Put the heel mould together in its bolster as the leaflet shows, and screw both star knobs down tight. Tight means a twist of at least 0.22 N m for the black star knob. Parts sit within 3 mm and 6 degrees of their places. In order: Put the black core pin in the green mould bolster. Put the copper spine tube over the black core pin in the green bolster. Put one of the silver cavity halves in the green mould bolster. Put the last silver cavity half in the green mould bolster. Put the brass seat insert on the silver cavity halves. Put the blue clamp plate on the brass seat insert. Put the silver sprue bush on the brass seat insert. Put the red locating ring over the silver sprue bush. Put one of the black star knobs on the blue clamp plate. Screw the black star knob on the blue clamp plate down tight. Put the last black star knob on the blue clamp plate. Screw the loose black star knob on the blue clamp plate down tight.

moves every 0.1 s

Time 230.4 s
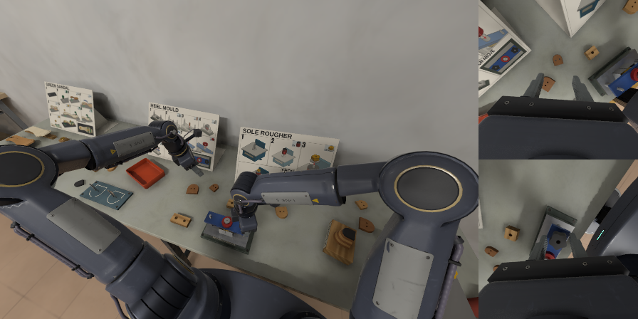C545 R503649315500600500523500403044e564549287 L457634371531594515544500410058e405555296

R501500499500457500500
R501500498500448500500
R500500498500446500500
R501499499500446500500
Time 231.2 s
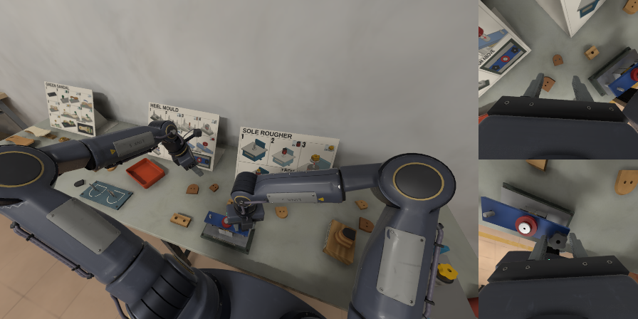C545 R503649315500600500597500523044e572560296 L457634371531594515544500410058e405555296

R501499499500445500500
R501500499500446500500e510519512
R500500499500446500500
R501500499500445500500
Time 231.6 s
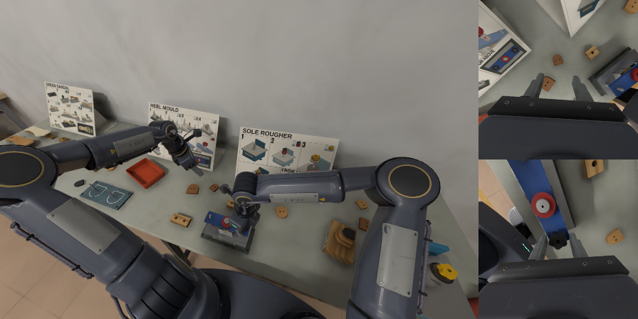C545 R503649315500600500550500586044e576567301 L457634371531594515544500410058e405555296

R501499499500445500500
R500499498500446500500
R500500499500446500500e505519510
R501500499500447500500
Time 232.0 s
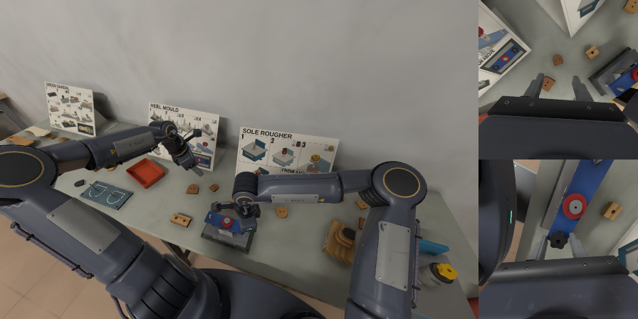C545 R503649315500600500473500596044e579575304 L457634371531594515544500410058e405555296

R501500499500446500500
R500500498500446500500e503518508
R500499499500445500500
R501499499500445500500
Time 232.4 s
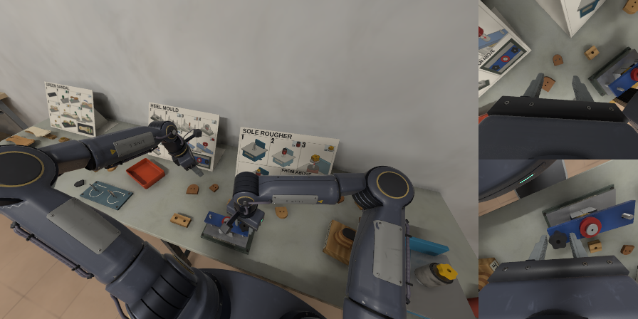C545 R503649315500600500412500547044e580582308 L457634371531594515544500410058e404555296

R501499499500446500500e502516506
R500500498500445500500
R500500499500446500500
R501500499501445500500e501516505
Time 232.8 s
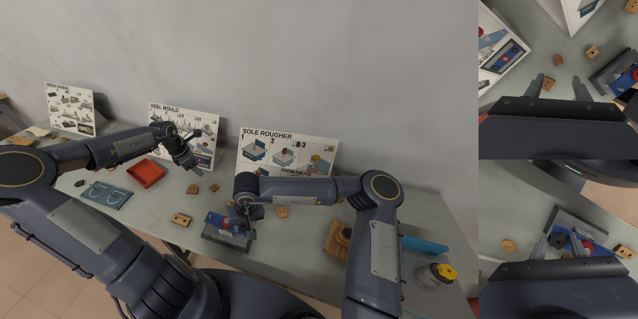C545 R503649315500600500405500469044e581588310 L457634371531594515544500410058e404555296

R501499499501446500500
R501500498500445500500
R500499499500449500500e499514504
R500499499500468500500
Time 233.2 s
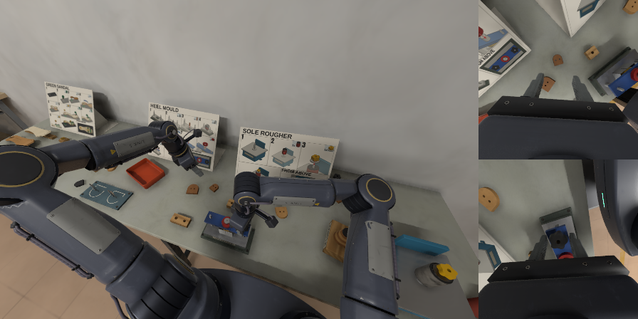C545 R503649315499600500452499413044e581594312 L457634371531594515544500410058e404555296

R501500499500488500500
hold
hold
R500499499501501500460
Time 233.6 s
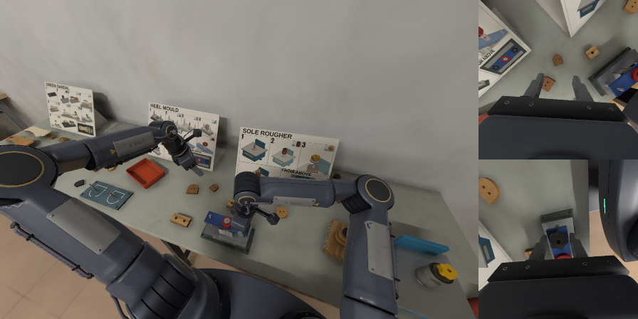C545 R503649315499600500456499410044e581595312 L457634371531594515544500410058e404555296

R500499499501500500460
R501499499500500500460
hold
hold
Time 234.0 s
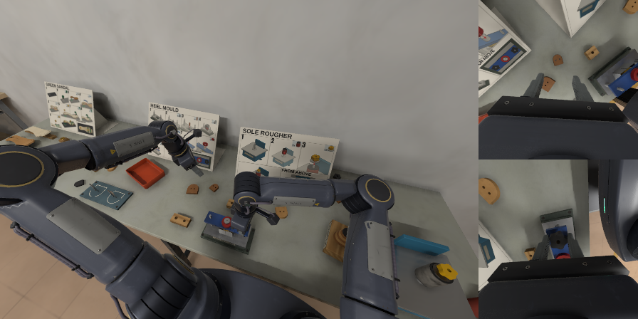C545 R503649315499600500456499410035e581595312 L457634371531594515544500410058e404555296

R501500499500500500465
R501500499500504500500
R501500499500523500500
R501500499500542500500e500490497
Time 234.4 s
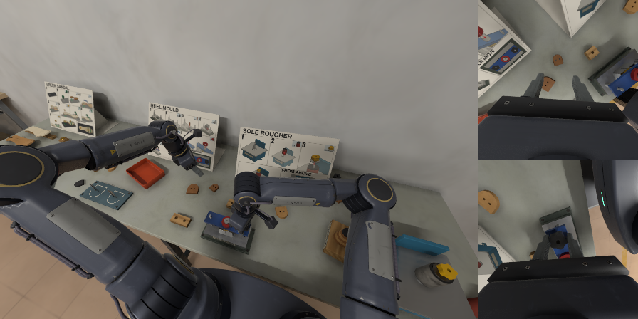C545 R503649315499600500437499423034e581594311 L457634371531594515544500410058e405555296

R501500499500552500500
R501500499500554500500e499487496
R501500499500556500500
R501500499500556500500e499487496
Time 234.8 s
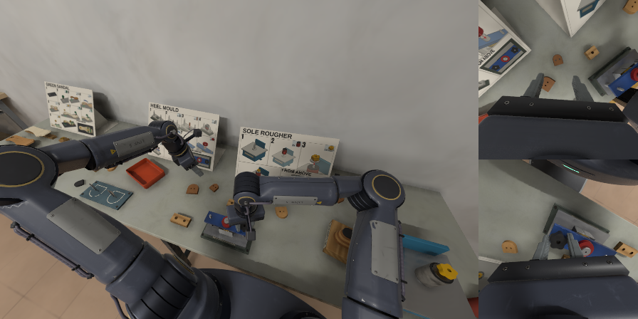C545 R503649315499600500400499491034e581588310 L457634371531594515544500410058e405555296

R501500499500555500500
R501500499500555500500
R501500499500555500500e499485494
R501500499500554500500
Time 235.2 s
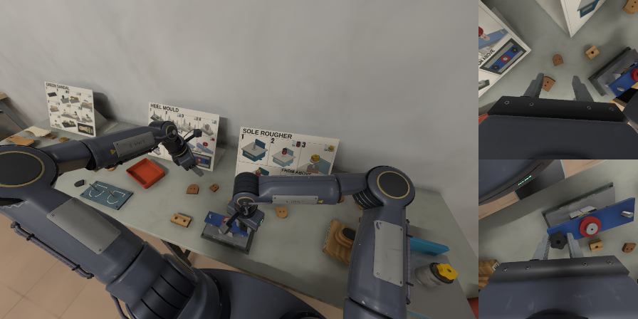C545 R503649315500600500419500558034e580582307 L457634371531594515544500410058e405555296

R501500499500555500500
R501500499500554500500e498485494
R501500499500554500500
R502500499500555500500
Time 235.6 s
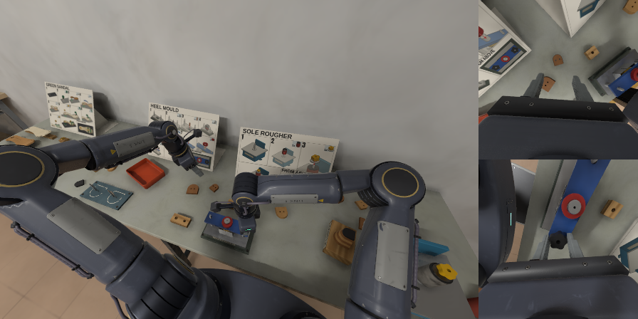C545 R503649315500600500496500600034e579575305 L457634371531594515544500410058e405555296

R502500499500555500500
R502500499500555500500e496485491
R502500499500555501500
R501500499500555501500
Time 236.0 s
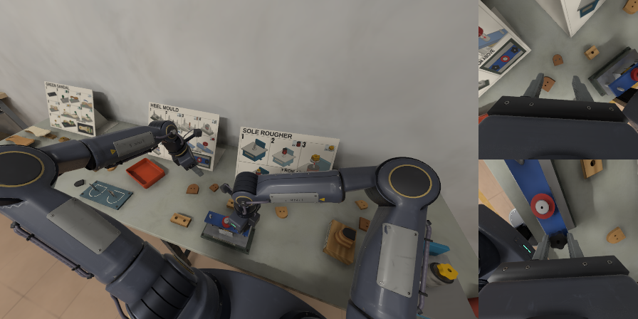C545 R503649315500600500569500572034e577567301 L457634371531594515544500410058e405555296

R501500499500555500500
R501500499500555500500
R501500498500555500500e493486491
R501500498500554500500
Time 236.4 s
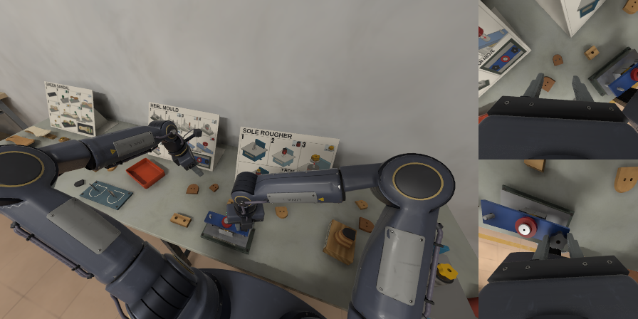C545 R503649315500600500600500499034e573560296 L457634371531594515544500410058e405555296

R501500498500554500500
R501500498500554501500
R501500498500554501500
R501500499500554500500
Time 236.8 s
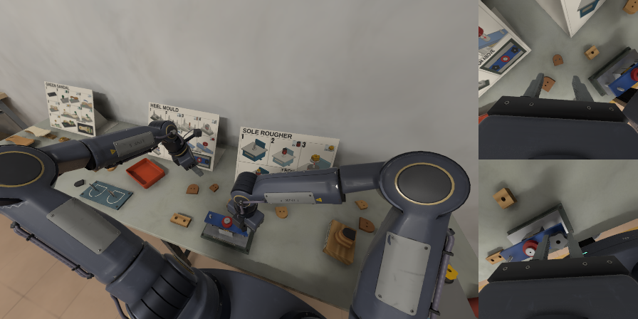C545 R503649315500600500569500427034e568554291 L457634371531594515544500410058e405555296

R501500499500555500500
R501500499500551500500
R501499499500531500500
R501499499500512500500
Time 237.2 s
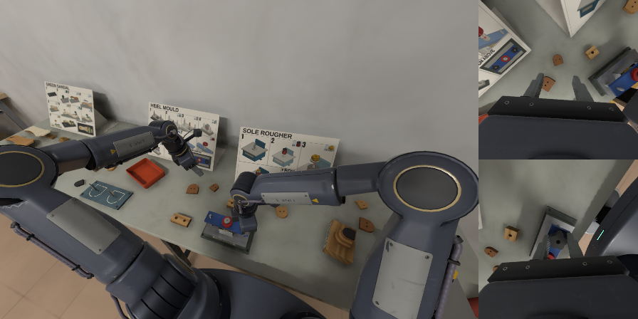C545 R503649315500600500517500401034e564549287 L457634371531594515544500410058e405555296

hold
hold
R501499499500500500514
R501499499500500500510
hold
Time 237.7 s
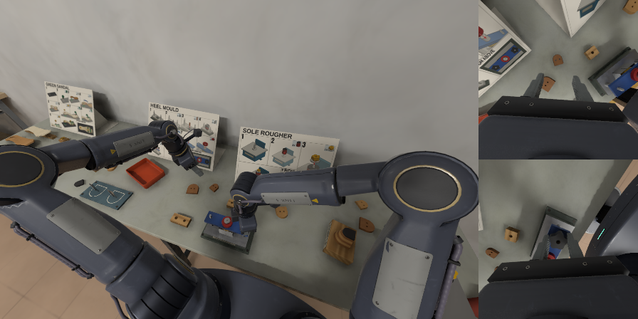C545 R503649315500600500516500401041e563549287 L457634371531594515544500410058e405555296

hold
R500500499500496501500
R500500498500477500500
R501500498500457500500e511512512
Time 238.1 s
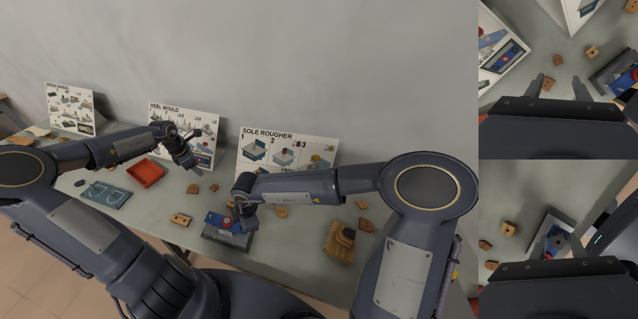C545 R503649315500600500538500408044e564550288 L457634371531594515544500410058e405555296

R500499499500447500500
R501499499500446500500
R500500498500446500500
R500500498500446500500
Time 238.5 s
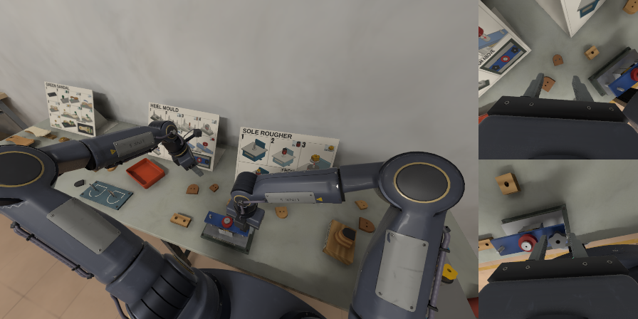C545 R503649315500600499593500463044e570556293 L457634371531594515544500410058e405555296

R501500499500446501500
R501499499500445501500e512518512
R501500499501444500500
R500500499501445500500
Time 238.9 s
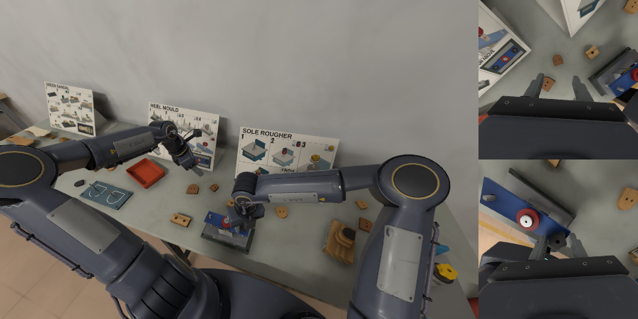C545 R503649315500600500591500542044e574563298 L457634371531594515544500410058e404555296

R500499499500446500500
R500499499500445500500
R501500499500447500500e508519511
R501500499500446500500
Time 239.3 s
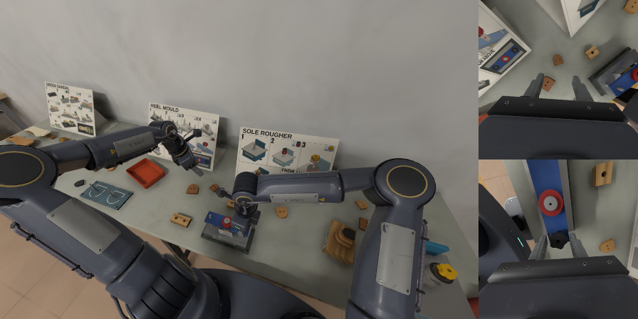C545 R503649315500600500533500594044e577570302 L457634371531594515544500410058e405555296

R501500499500445500500
R500499499500445500500
R500499498500445500500e505519508
R501500499500446500500
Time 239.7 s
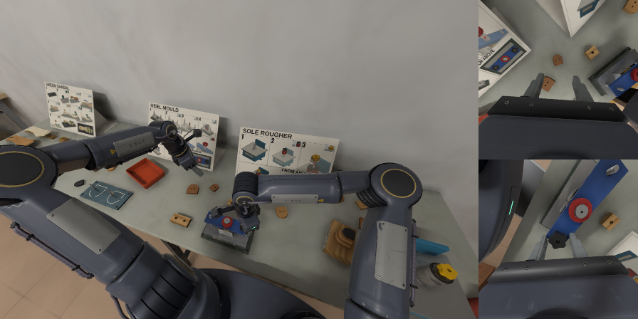C545 R503649315500600500454500589044e579577305 L457634371531594515544500410058e405555296

R501500498500445500500
R500499499500446500500
R500500499500445500500e504517507
R501500499500446500500
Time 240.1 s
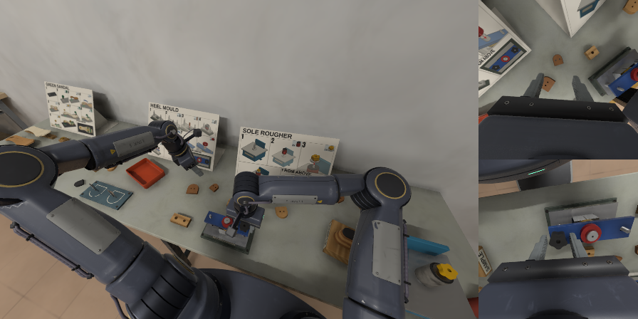C545 R503649315500600500404500528044e580584308 L457634371531594515544500410058e405555295

R501500498500446500500e502517506
R500499498500446500500
R500500499500446500500
R501499499501445500500e499516505
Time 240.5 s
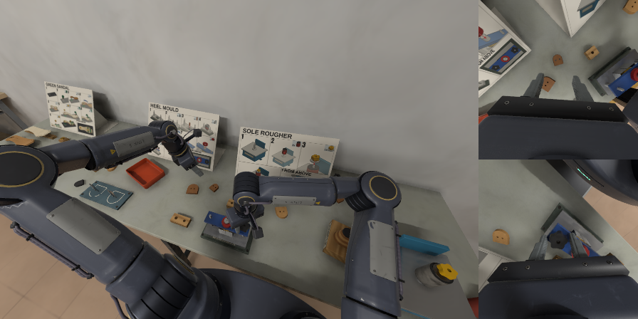C545 R503649315500600499413500450044e581590310 L457634371531594515544500410058e405555296

R501499499501446500500
R501500499500449500500
R500500499500468500500
hold
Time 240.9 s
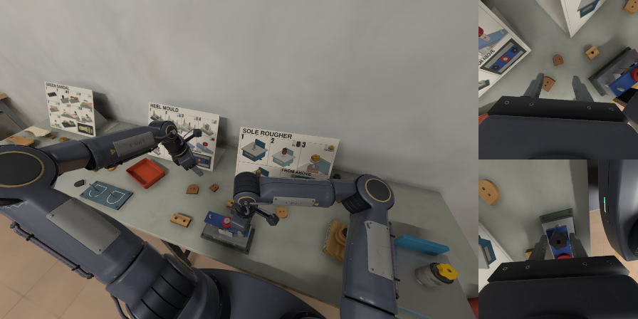C545 R503649315500600500456500410044e581595312 L457634371531594515544500410058e404555295

hold
R501499499500500500500
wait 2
R501500499500500500460
R501500499500500500460
R500499499500500500460
R500499498
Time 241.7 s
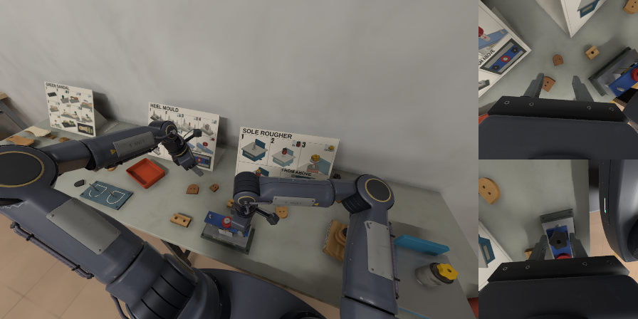C545 R503649315500600499456499410038e581595312 L457634371531594515544500410058e404555296

hold
R501500499501500500490
R501500499501504500490
R501500499500523500490e501497499
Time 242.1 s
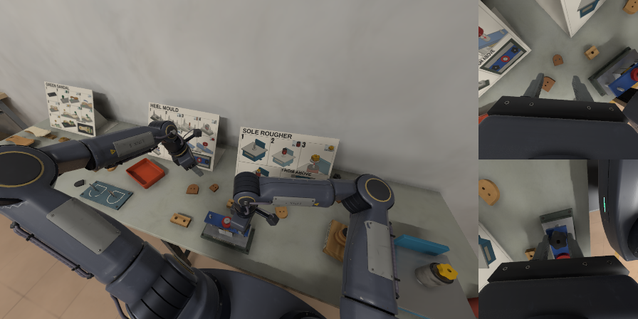C545 R503649315500600500451500413034e581595312 L457634371531594515544500410058e405555296

R501500499500543500500
R501500499500553500500e500489497
R501500499500555500500
R501500499500555500500
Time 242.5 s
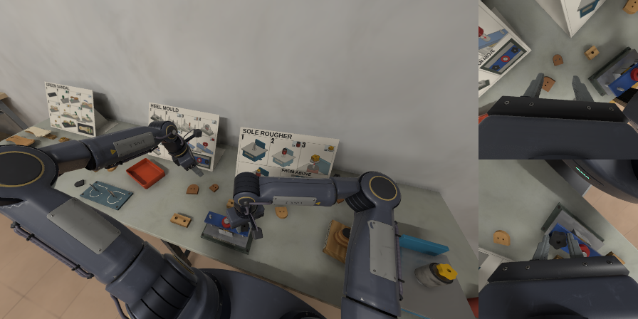C545 R503649315500600500408500461034e581591311 L457634371531594515544500410058e404555296

R501500499500555500500e500486495
R501500499500556500500
R501500499500555500500e499487495
R501500499500554500500
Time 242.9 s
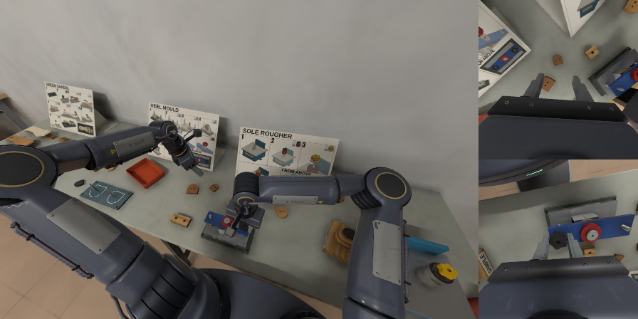C545 R503649315500600500413500550034e581584308 L457634371531594515544500410058e405555296

R501500499500555500500
R501500499500554500500e498485494
R501500499500555500500
R501500499500554500500
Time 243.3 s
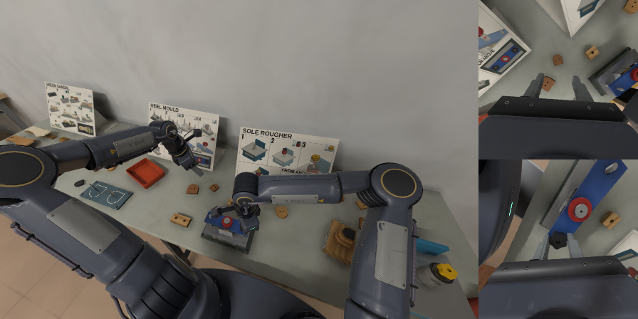C545 R503649315500600500476500597034e579577305 L457634371531594515544500410058e405555296

R501500499500554500500e497485493
R501500499500555500500
R501500499500555500500
R501500499500555500500
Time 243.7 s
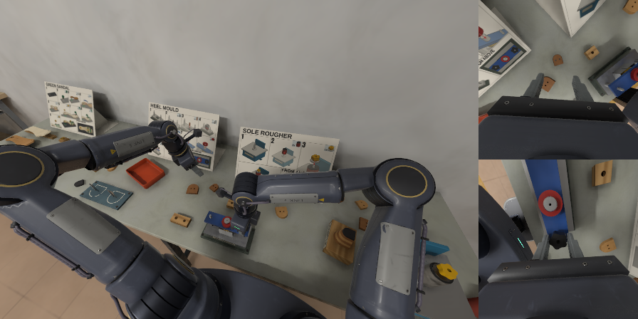C545 R503649315500600500553500585034e577570302 L457634371531594515544500410058e405555296

R501500499500555501500e495486492
R501500499500555501500
R501500499500554500500
R501500499500556500500
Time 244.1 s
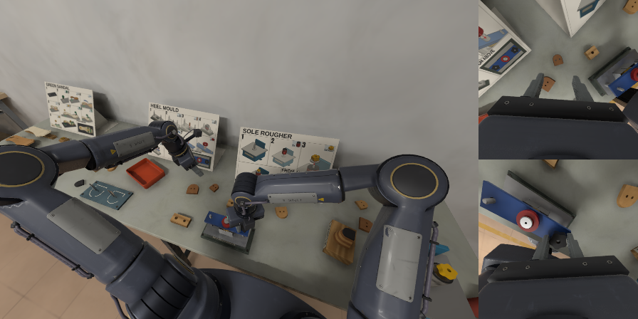C545 R503649315500600500598500520034e574563298 L457634371531594515544500410058e405555296

R501500499500554500500
R501500499500554500500
R501500499500555501500e492488490
R501500499500554501500
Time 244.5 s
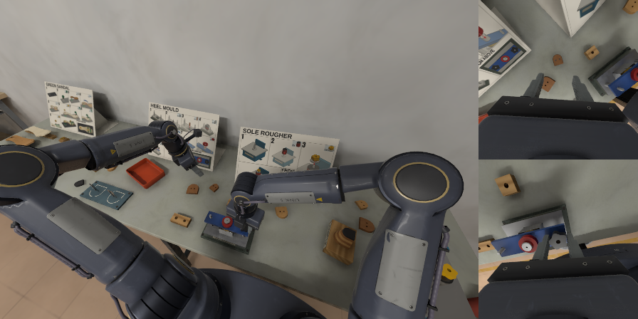C545 R503649315500600500583500444034e570556293 L457634371531594515544500410058e405555296

R501500499500555500500
R501500499500555500500
R501500499500551500500
R501500499500533500500
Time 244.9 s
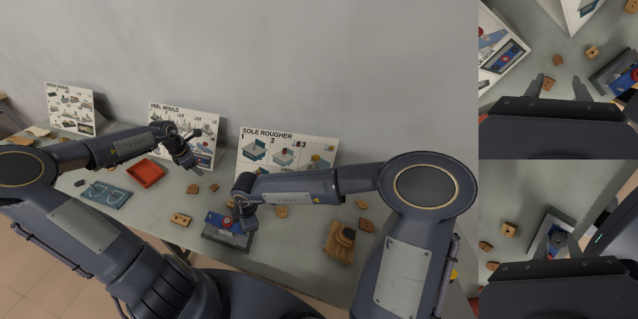C545 R503649315500600500522500402034e565550289 L457634371531594515544500410058e405555296

hold
hold
hold
R501499499500500500515
R501499499500500500510
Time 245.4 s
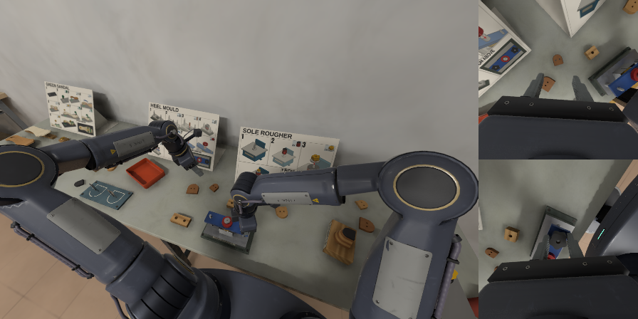C545 R503649315500600500516500401034e564550288 L457634371531594515544500410058e405555296

hold
hold
hold
hold
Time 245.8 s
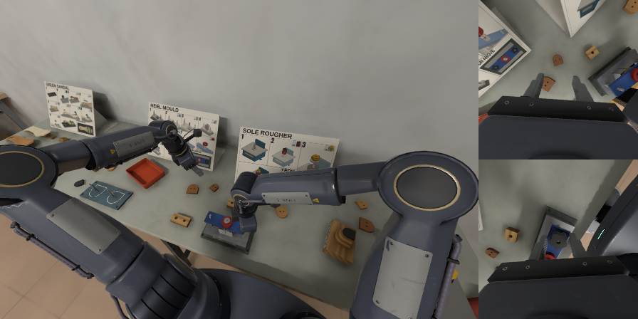C545 R503649315500600500517500401044e564550288 L457634371531594515544500410058e405555296

R500500498500487500500
R501500499500466500500
R501500499500451500500
R501499499501445500500e514515513
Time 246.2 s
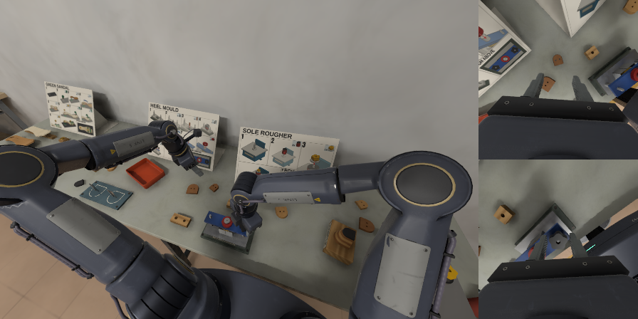C545 R503649315500600500564500423044e567552290 L457634371531594515544500410058e405555296

R501500499501444500500
R501500499500446500500
R500500499500445500500
R500499499500446500500
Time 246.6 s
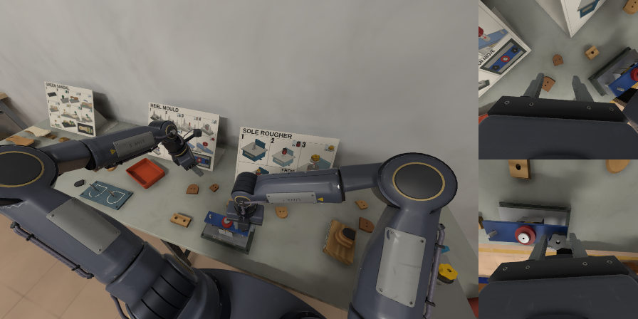C545 R503649315500600500600500493044e572559295 L457634371531594515544500410058e405555296

R501499498500445500500
R501500499500446500500
R500500499500446500500e509519512
R500500499500446501500
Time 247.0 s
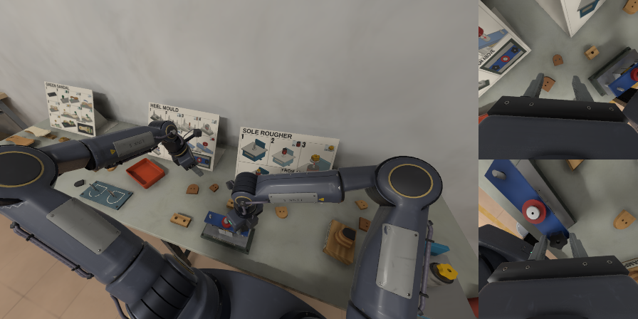C545 R503649315500600500574500567044e575566300 L457634371531594515544500410058e405555296

R501500499500446501500
R501499498500445500500
R500499498501446500500
R500500499500445500500e505520510
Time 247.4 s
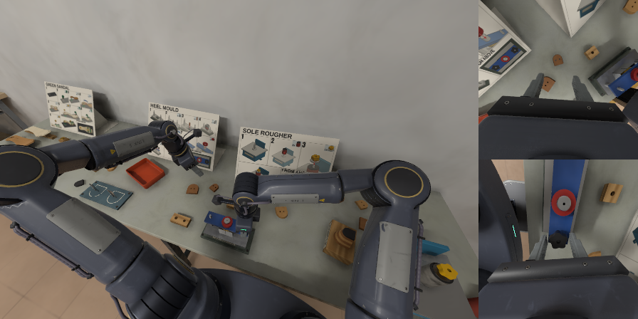C545 R503649315500600500502500600044e578573303 L457634371531594515544500410058e405555296

R501500499500445500500
R501500499500446500500
R501499498501445500500
R500499499501445500500e502518508
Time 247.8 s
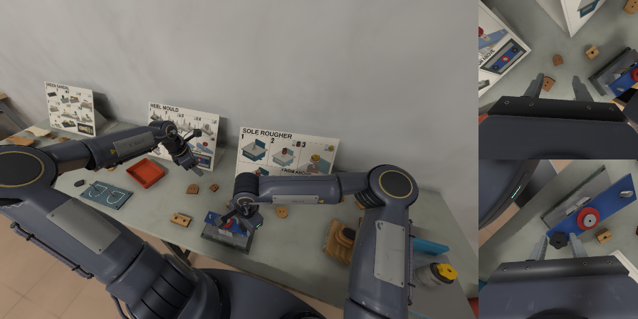C545 R503649315500600500429499570044e580580307 L457634371531594515544500410058e405555296

R500500499500446500500
R500500499500446500500
R501500499500446500500e501516505
R501499499500445500500
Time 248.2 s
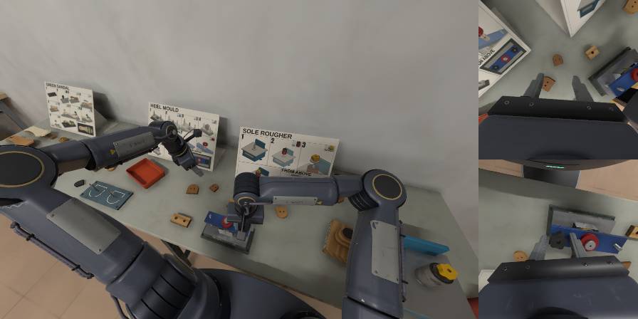C545 R503649315499600500400499497044e581587309 L457634371531594515544500410058e404555296

R501500499500446500500
R500499499501446500500e499514505
R500500498501446500500
R501500499501445500500e499514504
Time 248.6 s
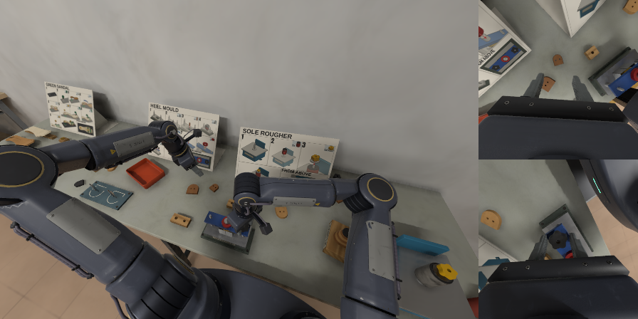C545 R503650315499600500432500426044e581593311 L457634371531594515544500410058e404555296

R501499499500457499500
R501499499500479500500
hold
hold
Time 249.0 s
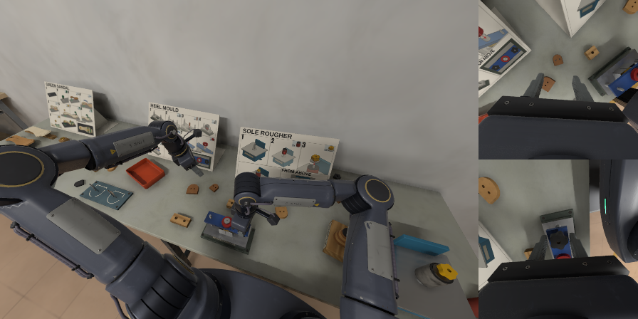C545 R503649315499600500456500410044e581596312 L457634371531594515544500410058e404555296

hold
R500499499500500500460
R500499499500500500460
R500500498500500500460
R501500498
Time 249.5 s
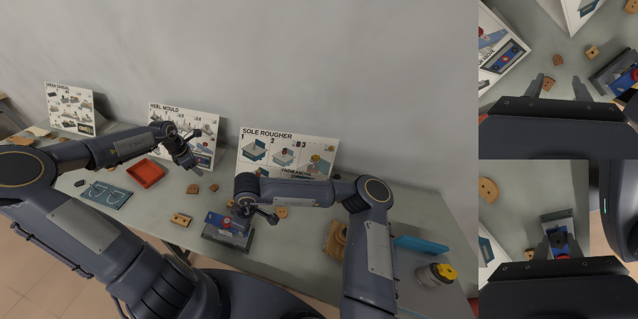C545 R503649315499600500456500410035e581596312 L457634371531594515544500410058e404555296

R501500499500500500465
hold
R501500499500512500500
R501500499500534500500e500493498
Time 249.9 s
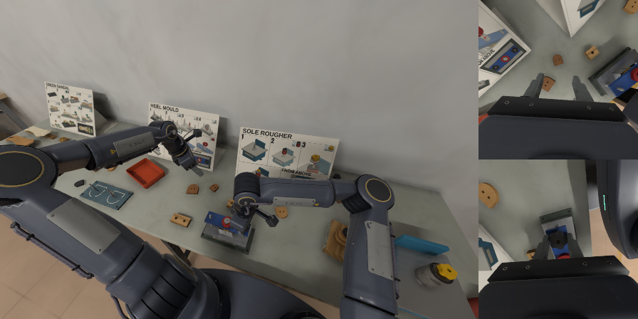C545 R503649315499600500451500413034e581595312 L457634371531594515544500410058e405555296

R501500499500549500500
R501500499500554500500e500489497
R501500499500555500500
R501500499500555500500
